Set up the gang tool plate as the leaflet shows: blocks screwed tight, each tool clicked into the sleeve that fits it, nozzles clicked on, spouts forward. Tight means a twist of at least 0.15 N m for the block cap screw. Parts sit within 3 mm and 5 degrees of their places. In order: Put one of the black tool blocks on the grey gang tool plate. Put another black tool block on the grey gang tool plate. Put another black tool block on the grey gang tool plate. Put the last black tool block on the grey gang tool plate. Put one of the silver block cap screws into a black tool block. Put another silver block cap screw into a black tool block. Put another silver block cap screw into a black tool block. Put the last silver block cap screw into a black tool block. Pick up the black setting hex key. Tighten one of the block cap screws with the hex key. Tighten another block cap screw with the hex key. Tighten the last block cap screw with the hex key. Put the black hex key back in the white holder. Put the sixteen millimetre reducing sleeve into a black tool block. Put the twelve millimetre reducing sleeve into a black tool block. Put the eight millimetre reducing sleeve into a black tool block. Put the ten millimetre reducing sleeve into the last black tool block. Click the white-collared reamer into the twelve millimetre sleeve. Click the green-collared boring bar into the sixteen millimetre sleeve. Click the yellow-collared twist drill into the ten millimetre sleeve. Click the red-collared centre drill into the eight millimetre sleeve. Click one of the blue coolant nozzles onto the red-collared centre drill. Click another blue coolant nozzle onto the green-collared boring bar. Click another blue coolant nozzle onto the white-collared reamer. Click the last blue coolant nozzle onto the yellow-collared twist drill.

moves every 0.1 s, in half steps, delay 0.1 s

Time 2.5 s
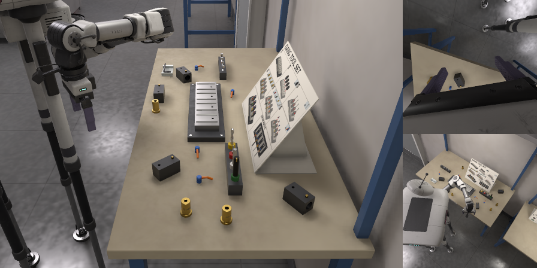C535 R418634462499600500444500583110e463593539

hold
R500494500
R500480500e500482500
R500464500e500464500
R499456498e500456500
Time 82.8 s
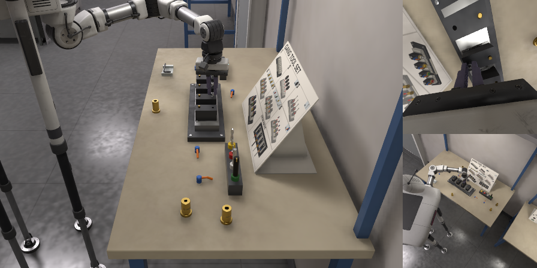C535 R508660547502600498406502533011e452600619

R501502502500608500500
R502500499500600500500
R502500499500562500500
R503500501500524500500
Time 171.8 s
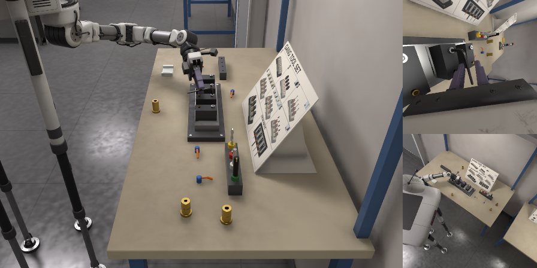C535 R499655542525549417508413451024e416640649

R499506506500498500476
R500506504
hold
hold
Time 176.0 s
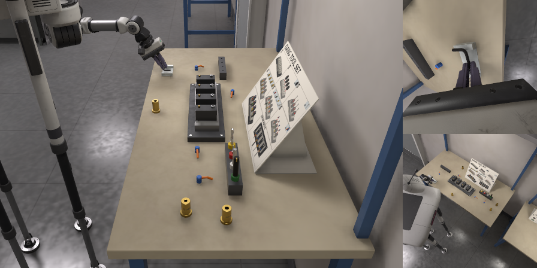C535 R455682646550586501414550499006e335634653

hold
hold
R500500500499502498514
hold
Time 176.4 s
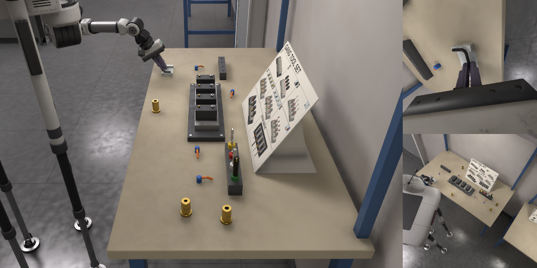C535 R455682646551586501414551499006e335635652

R500500500500500500500
hold
hold
hold
R492486498
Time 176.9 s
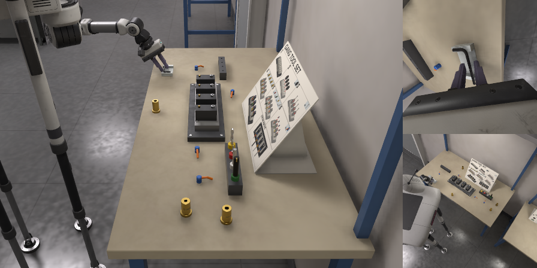C535 R455682646551586501414551499020e335635652

R486470497497498499535
R496452490492492495500
R519440481485484491500
R557442466478478488500
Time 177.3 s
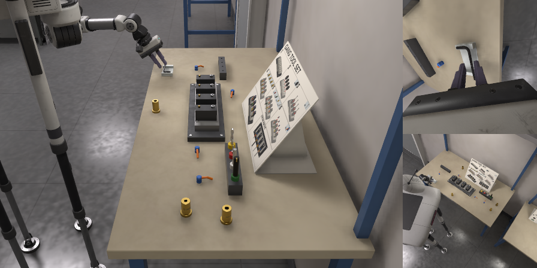C535 R454674645553585499415553493024e334632652

R591448456474474486500
R608458453471472485500
R612466452470474486500
R613474454470474486500e610538516
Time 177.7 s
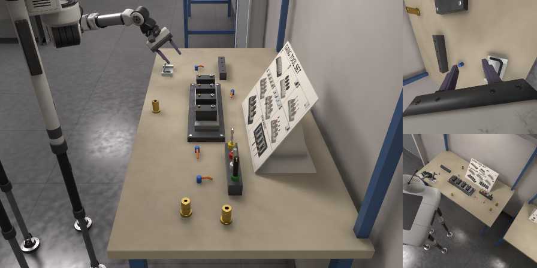C535 R474664635562579494425556466055e355636659

R616478455469474484500
R619484455469476484500
R617486456468476487500
R616490455466476488500
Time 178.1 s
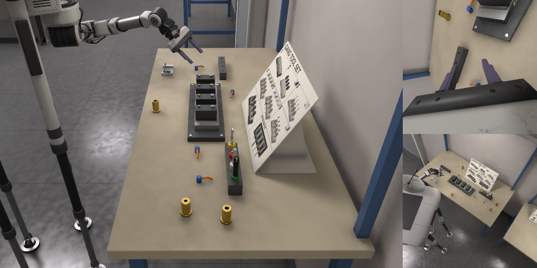C535 R499660625570570488439551440055e379644659

R617492456465478486500
R617496456465478486500
R617500456465480486500
R618506458465480486500
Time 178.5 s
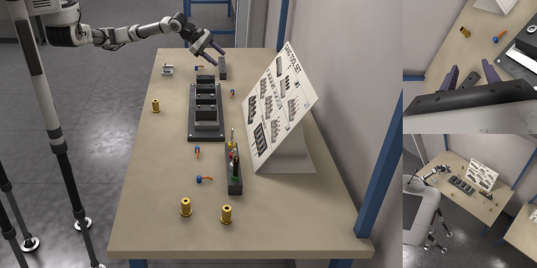C535 R525658614578560483454536419055e401651652

R616512459465480489500
R610520461465482489500
R601528464467484490500
R580538473471488492500
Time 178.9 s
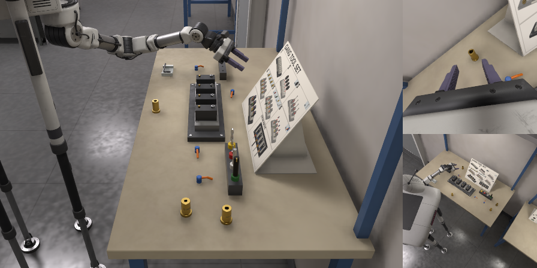C535 R550661605584550479468515406055e418657639

R556540481477490493500
R531534492484492494500
R513526499491496496500
R503516501496498498500
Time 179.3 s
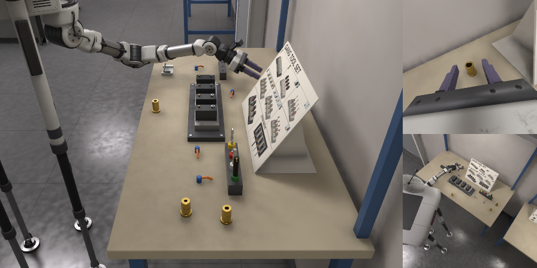C535 R560669601587543478475501403055e422662633

R500504500
hold
hold
hold
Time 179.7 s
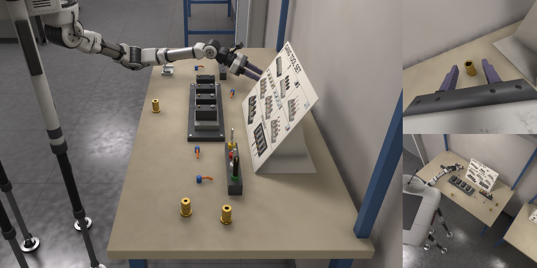C535 R560670601588542478475500403055e422662633

R507510500
R514520500
R520532502
R524538501
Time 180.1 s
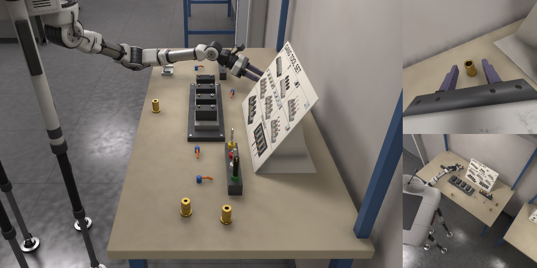C535 R563674601588542478475500403055e424662631

R521542499
R515540498
R511530498
R506518498
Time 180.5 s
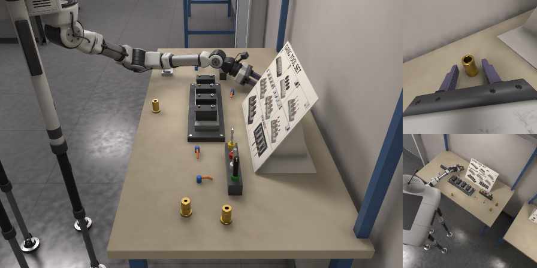C535 R567682601588542477475500403055e426663628

R503508501
hold
R500500500
R500500500500500500460
R500500500500500500460
R500500500500500500460
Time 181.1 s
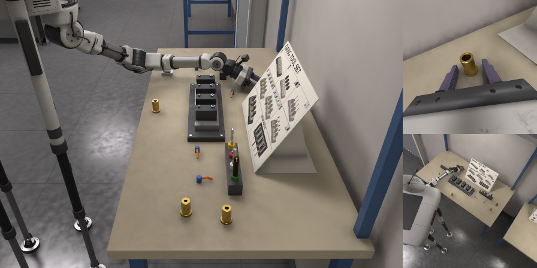C535 R567683601588542478475500403055e426663628

hold
R500500500500500500460
hold
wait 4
R500486500
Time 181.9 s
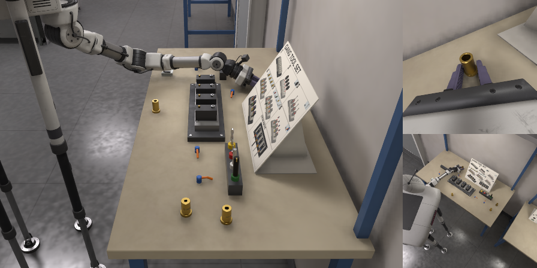C535 R567683601588542478475500403031e426663628

R497468499499500503500
R479446492499500517500
R454434484501498535500
R430434476502498544500
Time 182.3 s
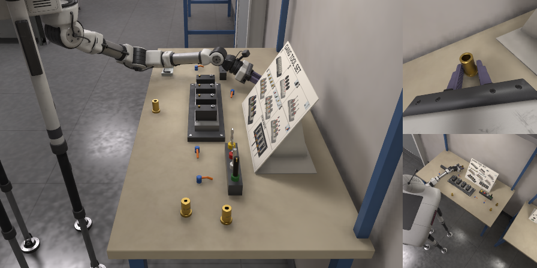C535 R564675599584550478475498403031e428658631

R413440468504498547500
R403448462503496550500e514432529
R397454461504496552500
R392462460504496552500
